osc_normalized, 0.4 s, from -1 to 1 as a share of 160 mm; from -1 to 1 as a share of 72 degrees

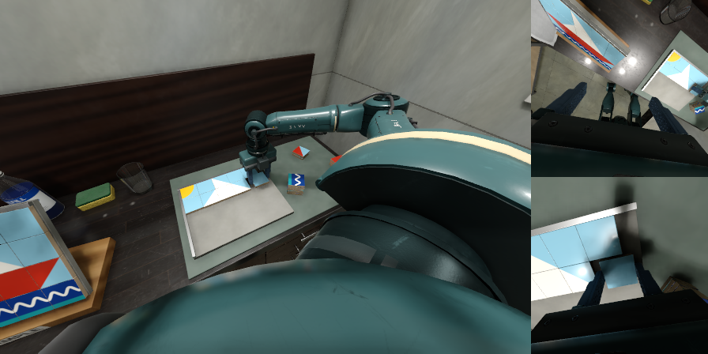R 416 -349 42, 0 -1 -100, -29 -96 1, 54. L 462 122 375, 0 0 -100, 1 -100 0, 110. Base. Head -45 46. Camera 87 -57 499, 49 -49 -72, -70 -71 0

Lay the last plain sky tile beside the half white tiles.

[0.027, -0.007, -0.032, 0.000, 0.000, 0.000, -0.17, 0.000, 0.000, 0.000, 0.000, 0.000, 0.000, -1.00, 0.000, 0.000, 0.000, 0.000, 0.000]
